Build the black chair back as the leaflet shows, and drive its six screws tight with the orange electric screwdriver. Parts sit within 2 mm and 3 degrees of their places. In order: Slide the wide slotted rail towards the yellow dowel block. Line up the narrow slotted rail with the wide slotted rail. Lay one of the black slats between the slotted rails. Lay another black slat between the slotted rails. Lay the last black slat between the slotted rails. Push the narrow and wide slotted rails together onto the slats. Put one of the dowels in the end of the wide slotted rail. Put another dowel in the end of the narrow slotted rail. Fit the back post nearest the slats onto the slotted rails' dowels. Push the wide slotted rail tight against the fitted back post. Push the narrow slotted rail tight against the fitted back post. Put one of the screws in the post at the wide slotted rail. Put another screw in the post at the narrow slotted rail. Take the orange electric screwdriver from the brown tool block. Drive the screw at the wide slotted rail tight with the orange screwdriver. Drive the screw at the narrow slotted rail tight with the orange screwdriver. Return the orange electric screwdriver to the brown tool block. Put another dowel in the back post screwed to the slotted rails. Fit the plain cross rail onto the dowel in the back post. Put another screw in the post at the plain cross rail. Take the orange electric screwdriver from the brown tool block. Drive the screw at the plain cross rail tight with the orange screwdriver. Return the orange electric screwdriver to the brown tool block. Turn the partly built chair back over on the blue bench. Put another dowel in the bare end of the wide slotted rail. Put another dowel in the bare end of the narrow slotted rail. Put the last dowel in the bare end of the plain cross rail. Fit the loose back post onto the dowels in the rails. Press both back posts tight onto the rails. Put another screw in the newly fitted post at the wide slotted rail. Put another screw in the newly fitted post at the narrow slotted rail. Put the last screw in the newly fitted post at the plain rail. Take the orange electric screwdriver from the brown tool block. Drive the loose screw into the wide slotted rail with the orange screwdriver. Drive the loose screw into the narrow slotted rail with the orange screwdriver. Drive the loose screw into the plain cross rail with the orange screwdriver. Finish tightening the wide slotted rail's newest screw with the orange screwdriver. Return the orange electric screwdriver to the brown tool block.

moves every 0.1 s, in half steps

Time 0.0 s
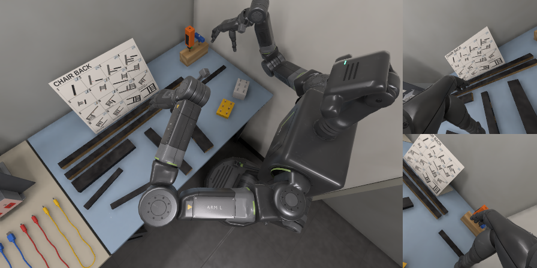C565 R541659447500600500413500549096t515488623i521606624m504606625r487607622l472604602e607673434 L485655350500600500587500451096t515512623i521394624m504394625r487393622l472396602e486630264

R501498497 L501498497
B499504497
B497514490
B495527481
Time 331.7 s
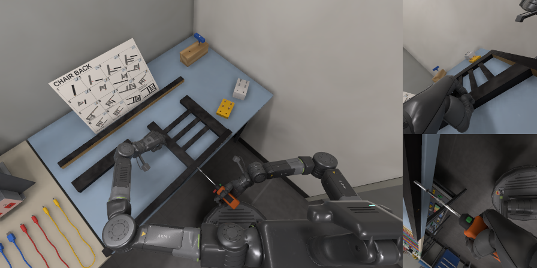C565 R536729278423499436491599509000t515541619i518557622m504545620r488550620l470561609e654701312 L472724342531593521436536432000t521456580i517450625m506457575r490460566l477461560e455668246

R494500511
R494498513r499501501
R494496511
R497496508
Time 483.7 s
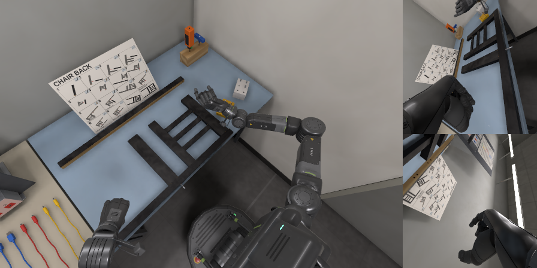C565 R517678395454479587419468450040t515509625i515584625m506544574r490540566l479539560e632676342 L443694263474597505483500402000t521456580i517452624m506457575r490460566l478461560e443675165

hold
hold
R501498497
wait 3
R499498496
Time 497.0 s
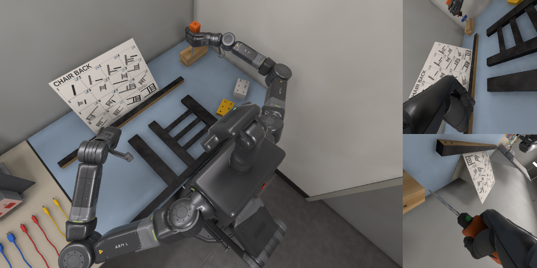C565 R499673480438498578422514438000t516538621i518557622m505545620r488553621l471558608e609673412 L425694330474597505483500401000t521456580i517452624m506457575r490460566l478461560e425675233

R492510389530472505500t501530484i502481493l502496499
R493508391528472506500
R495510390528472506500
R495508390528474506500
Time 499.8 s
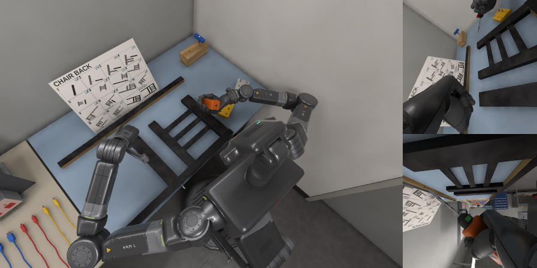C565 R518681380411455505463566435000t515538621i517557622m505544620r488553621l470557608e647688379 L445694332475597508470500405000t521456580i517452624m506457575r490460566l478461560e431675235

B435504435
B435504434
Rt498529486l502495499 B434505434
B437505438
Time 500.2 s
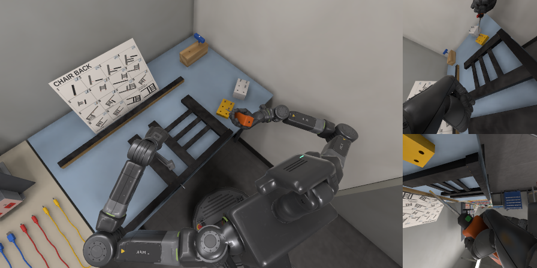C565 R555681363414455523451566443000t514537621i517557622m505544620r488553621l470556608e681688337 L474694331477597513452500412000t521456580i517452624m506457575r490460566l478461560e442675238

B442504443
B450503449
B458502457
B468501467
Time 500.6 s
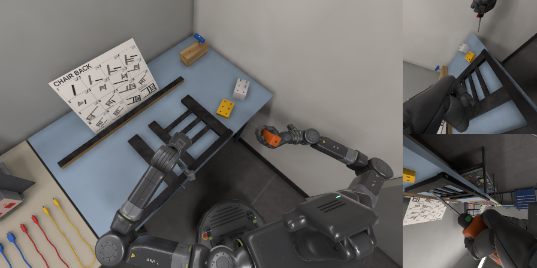C565 R581681344418455536443566452000t514537621i517557622m505544620r488553621l470556608e701688299 L496694324479596516439500421000t521456580i517452624m506457575r490460566l478461560e450675239

B480500480
R498500505499500498500
hold
hold
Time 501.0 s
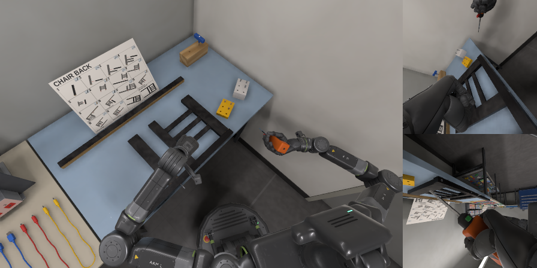C565 R586681339419455539441566454000t514537621i517557622m505544620r488553621l470556608e705688290 L501694323480596517436500423000t521456580i517452624m506457575r490460566l478461560e452675239

hold
hold
hold
hold
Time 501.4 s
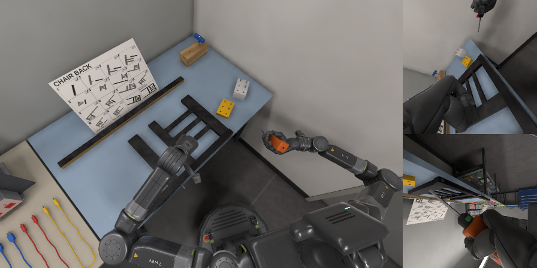C565 R586681340419455538441566454000t514537621i517557622m505544620r488553621l470556608e705688291 L500694323480597517436500423000t521456580i517452624m506457575r490460566l478461560e452675239

hold
R486506480506494498500 L478508498500502494500
R471518455513488495500 L452518498501504487500
R454528434519482493500 L425530495501504480500
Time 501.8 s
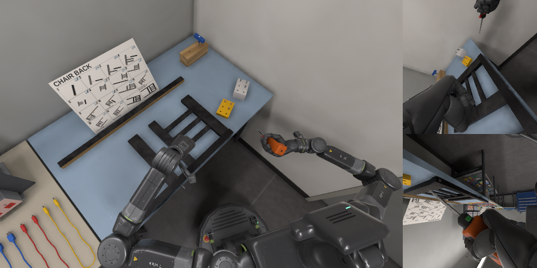C565 R583683336417455533444569454000t514537621i517557622m505544620r488553621l470556608e704690291 L496696323485597517435503424000t521456580i517452624m506457575r490460566l478461560e451676234

R448534424522478491500 L412538494501506476500
R444538419524476490500 L403540495502506473500
R444538419523476489500 L402542498502506473500
R444538419523476489500t497530486l503495499 L402542498500506474500
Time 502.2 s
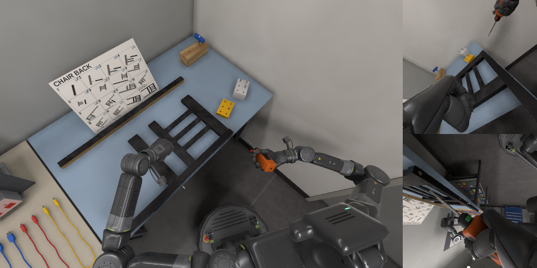C565 R571691319411457511456580459000t514537621i517557622m505544620r488553621l470556608e698695296 L477705323504598518433516427000t521456580i517452624m506457575r490460566l478461560e450677224

R445538421523476489500 L402542498500508474500
R444538419523476489500 L407540498500508474500
R445536421523476489500 L415540497501506476500
R444536419524474490500 L433530499502504482500
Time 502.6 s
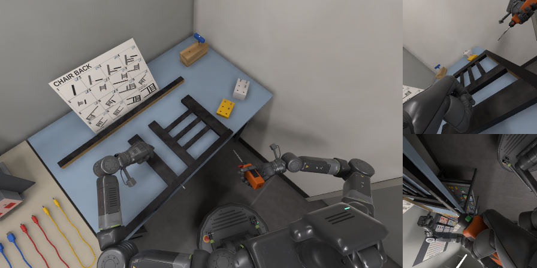C565 R558700301408463489469589467000t514537621i517557622m505544620r488553621l470556608e688698305 L458713323524596517434529431000t521456580i517452624m506457575r490460566l478461560e451682227

R444536419524474490500 L456520498500504489500
R444536419523476489500 L480506499500502496500
R446536418523476489500
R444536419524476490500
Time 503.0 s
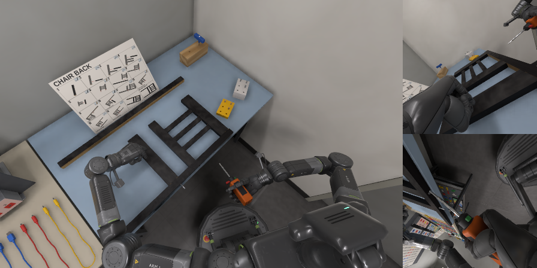C565 R547708286409472469478595476000t514537621i517557622m505544620r488553621l470556608e671703313 L452716323530594517435533432000t521456580i517452624m506457575r490460566l478461560e452684231

R445536421524478490500e400524525
R442536420523478489500e392520519
R444534419523476489500e387518513
R443534417526476490500e382516506
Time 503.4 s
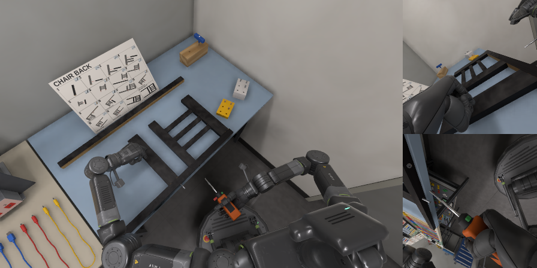C565 R533718266416486448489599492000t514537621i517557622m505544620r488553621l470556608e650709317 L452716323529594517435533432000t521456580i517452624m506457575r490460566l478461560e452684231

R446534423524478490500
R453530446519482493500
R460528469512488493500
R472524494507494495500
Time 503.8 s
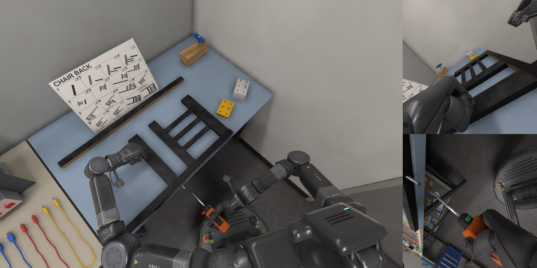C565 R523726254423498436494600504000t514537621i517557622m505544620r488553621l470556608e631710316 L452716323529594517435533432000t521456580i517452624m506457575r490460566l478461560e452684231

R480516510
R492508512
hold
R502498499502500499500
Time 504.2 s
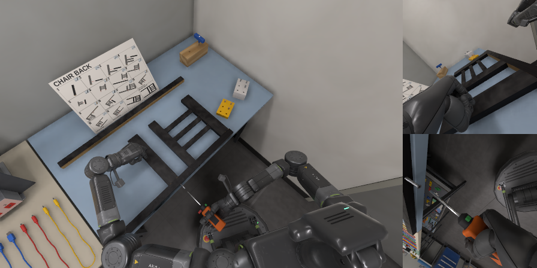C565 R520728255424499436495600505000t514537621i517557622m505544620r488553621l470556608e628710316 L452716323529594517435533432000t521456580i517452624m506457575r490460566l478461560e452684231

hold
L501500497
R499498503503500503500 L502514499
R496500506506500504500 L504528500
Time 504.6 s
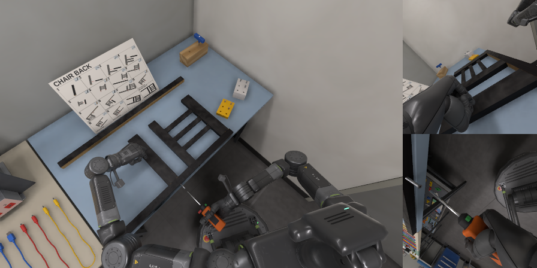C565 R519728255424499435494600507000t514537621i517557622m505544620r488553621l470556608e628710316 L452718323529594517435533432000t521456580i517452624m506457575r490460566l478461560e452685231

R494502507507502506500l504494498 L505530502499502498500e503506507
R494500507507502506500 L504524499
R496500506506500504500 L503516497
R495498504506500504500 L505516496
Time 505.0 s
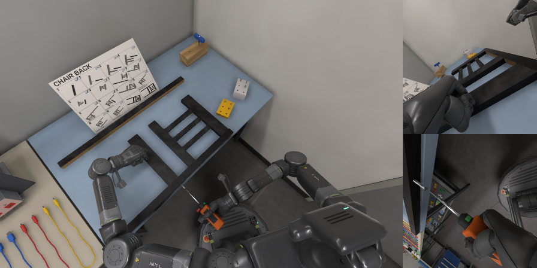C565 R518729257423499436490599511000t514537621i517557622m505544620r488553621l470555608e628711316 L452723323531594517435534432000t521456580i517452624m506457575r490460566l478461560e453686232

L507518495
R500498500 L508524493
L510532492
L512538491
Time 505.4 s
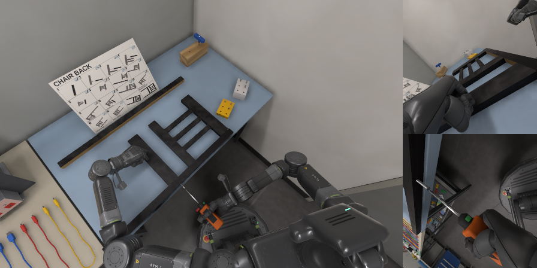C565 R517729257423499436489599512000t514537621i517557622m505544620r488553621l470555608e628711316 L452723323531593519435535432000t521456580i517451625m506457575r490460566l478461560e453686231

L513540490
hold
hold
Li501503499
L511538496493502503500i501504499
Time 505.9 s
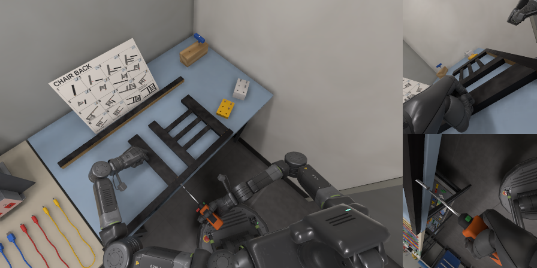C565 R518729257423499436489599512000t514537621i517557622m505544620r488553621l470555608e628711316 L453723322531593520436536432000t521456580i517450625m506457575r490460566l478461560e453687230

hold
R501496504 Li501505498
R502496506
L511538496i501504499
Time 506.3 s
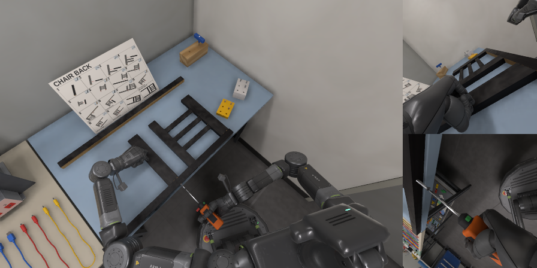C565 R518729258423499436489599512000t514537621i517557622m505544620r488553621l470555608e628711316 L453724323531593520436536432000t521456580i517452625m506457575r490460566l478461560e453687230

R500498504 Li500502499
hold
hold
L509542494
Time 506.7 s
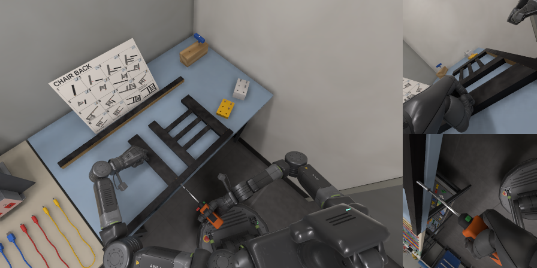C565 R518729258423499436489599512000t514537621i517557622m505544620r488553621l470555608e628711316 L453724323531593520436536432000t521456580i517452625m506457575r490460566l478461560e453687230

R500500500 L509546494
L508550493
L508552493
hold
L509554494
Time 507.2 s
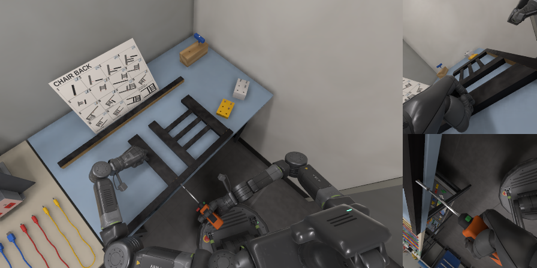C565 R518729258423499436489599512000t514537621i517557622m505544620r488553621l470555608e628711316 L453724322531593521436537432000t521456580i517451625m506457575r490460566l478461560e453687230

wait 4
R498498505
hold
hold
hold
R496500506
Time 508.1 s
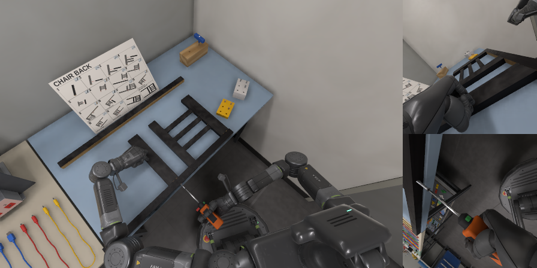C565 R518729258423499436489599512000t514537621i517557622m505544620r488553621l470555608e628711316 L453724322531593521436537433000t521456580i517451625m506457575r490460566l478461560e453687230

R491500510
R489498511
R491496510
R495496509 Li500501499
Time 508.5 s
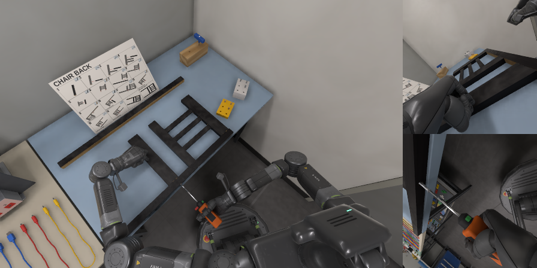C565 R516729259423499436488599512000t514537621i517557622m505544620r488553621l470555608e627710316 L453724322531593521436537433000t521456580i517451625m506457575r490460566l478461560e453687230

hold
R498498505
Li500500499
hold
R495500509 Li500499500
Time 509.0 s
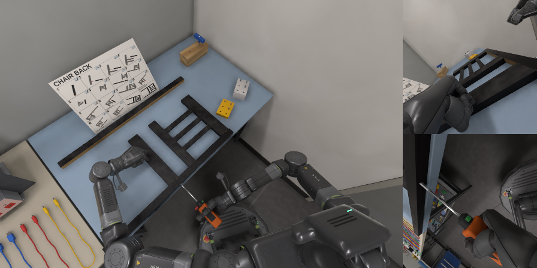C565 R516729259423499436489599512000t514537621i517557622m505544620r488553621l470555608e627710316 L453724322531593521436537432000t521456580i517451625m506457575r490460566l478461560e453687230

R492500512
R490500513
Li500499500
R491498514
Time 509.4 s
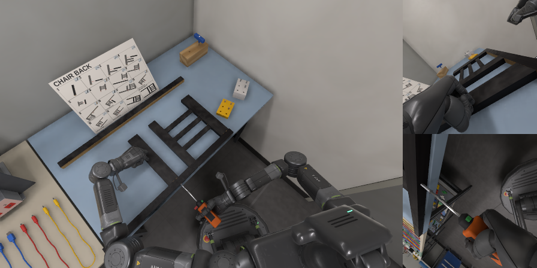C565 R515729259423499437489599512000t513537621i517557622m505544620r488553621l469555608e627710316 L453724322531593521436537432000t521456580i517450625m506457575r490460566l478461560e453687230

hold
R493498514 Li500499500
R491498514
Li500499500
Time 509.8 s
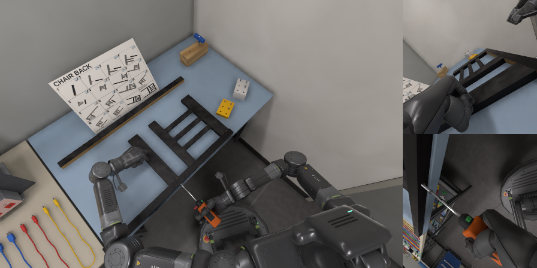C565 R515729260423500437489599513000t513537621i517557622m505544620r488553621l469555608e626710316 L453724322531593521436537432000t521456580i517450625m506457575r490460566l478461560e453687230

Li500498500
R491500514
hold
R491498514
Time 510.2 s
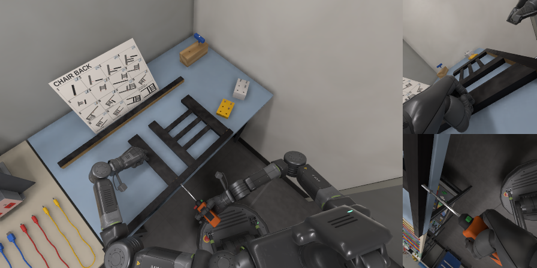C565 R514729260423500437489599513000t513537621i517557622m505544620r488553621l469555608e626710316 L453724322531593521436537432000t521456580i517450625m506457575r490460566l478461560e453687230

hold
R491498514 Li500498500
hold
hold
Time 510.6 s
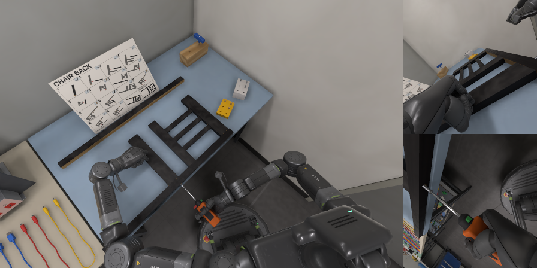C565 R514729260423500437490599513000t513537621i517557622m505544620r488553621l469555608e625709317 L453724322531593521436537432000t521456580i517450625m506457575r490460566l478461560e453687231

R491498514 Li500498500
Li500497500
R493498514
R493498514
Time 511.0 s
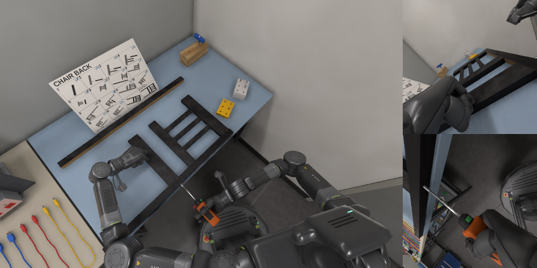C565 R514729261423500437490599513000t513537621i517557622m505544620r488553621l469555608e625709317 L453724322531593521436537432000t521456580i517450625m506457575r490460566l478461560e453687231

hold
hold
hold
hold
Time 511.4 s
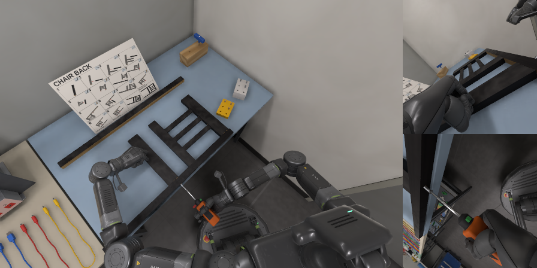C565 R514729261423501437490599513000t513537621i517557622m505544620r488553621l469555608e625709317 L453724322531593521436537432000t521456580i517450625m506457575r490460566l478461560e453687231

hold
Li500497501
hold
Ri503482494l504495499
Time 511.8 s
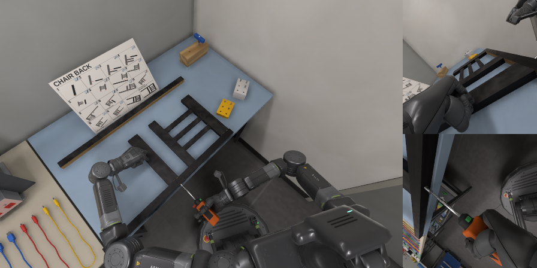C565 R513729261423501436490599514000t513537621i517557622m505544620r488553621l469555608e625709317 L452724322531593521436537432000t521456580i517448626m506457575r490460566l478461560e453687230

Li500498500
Li500499500
hold
hold
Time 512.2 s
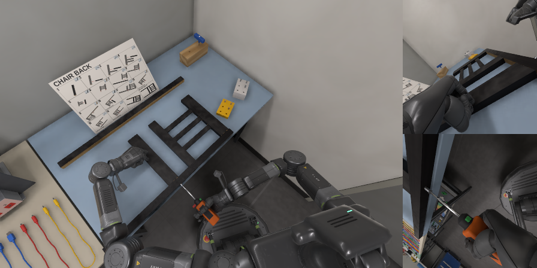C565 R513729261423501436490599513000t513537621i518557622m505545620r488553621l470556608e625709317 L453724322531593521436537432000t521456580i517449625m506457575r490460566l478461560e453687230

hold
hold
hold
hold
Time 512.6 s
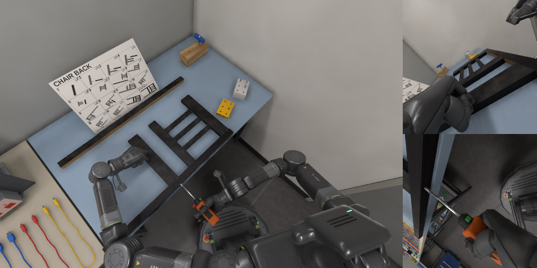C565 R513729262423501436490599513000t513537621i518557622m505545620r488553621l470556608e625709317 L453724322531593521436537433000t521456580i517450625m506457575r490460566l478461560e453687230

hold
hold
hold
hold
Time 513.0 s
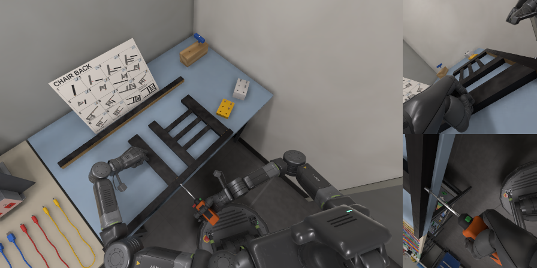C565 R513729262423501436490599513000t513537621i518557622m505545620r488553621l470556608e625708317 L453724322531593521436537433000t521456580i517450625m506457575r490460566l478461560e453687230

hold
hold
R495498509
R494498511
R492498512i502483494l504494498 Li500497501
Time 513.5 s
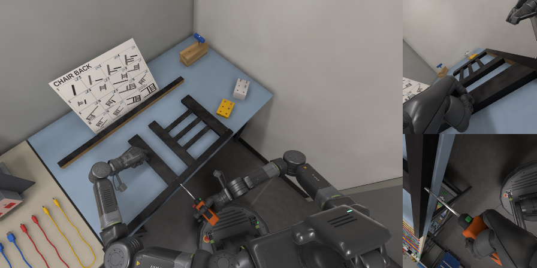C565 R513729262423501436490599513000t513537621i518557622m505544620r488553621l470556608e625709317 L453724322531593521436537432000t521456580i517449625m506457575r490460566l478461560e453687230

R491498514
hold
R491496516 Li500499500
R491496516 Li500500499
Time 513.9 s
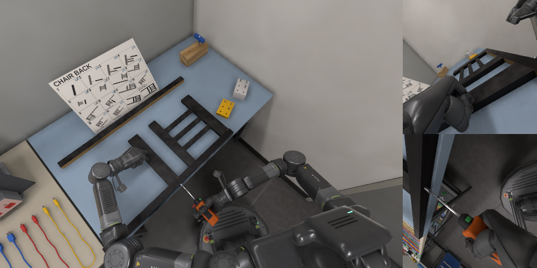C565 R513729261423501437490599513000t513537621i519557622m505545620r488553621l470556608e625709317 L452724322531593521436537432000t521456580i516447626m506457575r490460566l478461560e453687230

Li501502499
hold
hold
R489496515
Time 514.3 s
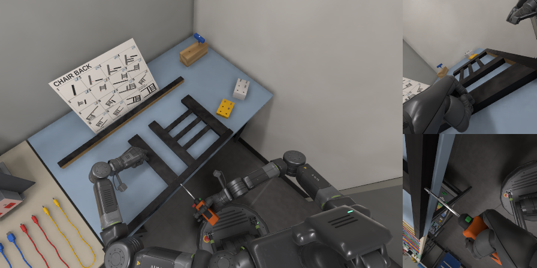C565 R513729262423501437490599513000t513537621i519557622m505545620r488553621l470556608e624709317 L453724322531593521436537432000t521456580i517450625m506457575r490460566l478461560e453687231

hold
hold
hold
Li500499500
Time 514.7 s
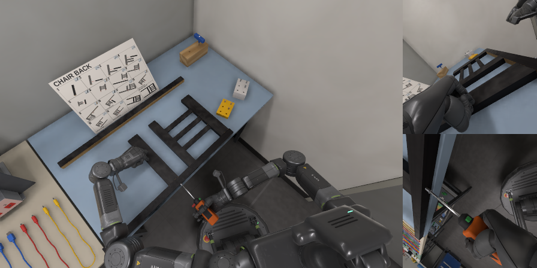C565 R512729262423501437491599513000t513537621i519557622m505545620r488553621l470556608e624708317 L453724322531593521436537432000t521456580i517450625m506457575r490460566l478461560e453687231

R493496516
R493496516
R491498516
Li500498500
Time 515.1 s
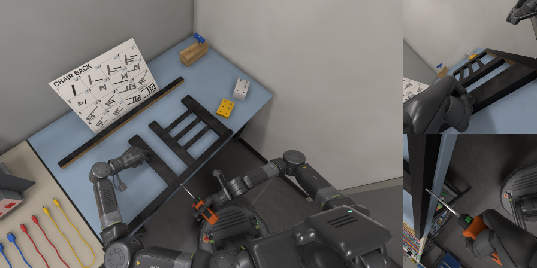C565 R512729262423501437491599513000t513537621i519557622m505545620r488553621l470556608e624708317 L453724322531593521436537432000t521456580i517450625m506457575r490460566l478461560e453687231

hold
R493496514t500529486i501484495l505495499
R493496514
R491496514
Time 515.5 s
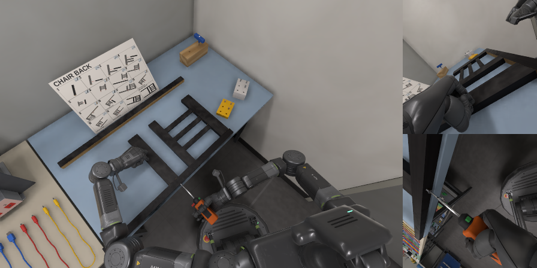C565 R512730263423502437491599514000t513538621i519558623m505545620r488553621l470557608e624708317 L453724322531593521436537432000t521456580i517450625m506457575r490460566l478461560e453687231

hold
hold
R491496516
Li500498500
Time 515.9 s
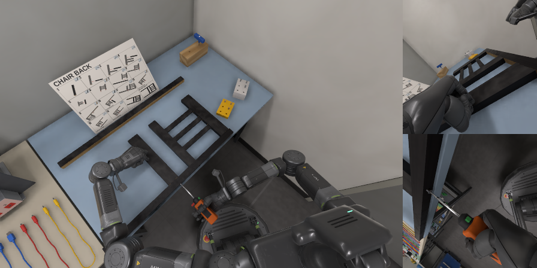C565 R512730263423502437491599514000t513538621i519558623m505545620r488553621l470557608e623708317 L453724322531593521436537432000t521456580i517449625m506457575r490460566l478461560e453687231

Li500498500
Li500498500
R491496514 Li500498500
Li500498500
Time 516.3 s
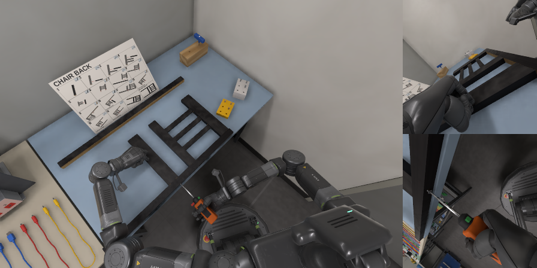C565 R511730263423502437491599514000t513538621i519558623m505545620r488553621l470557608e623708317 L453724322531593521436537432000t521456580i517449625m506457575r490460566l478461560e453687231

Li500498500
R491496514
hold
hold
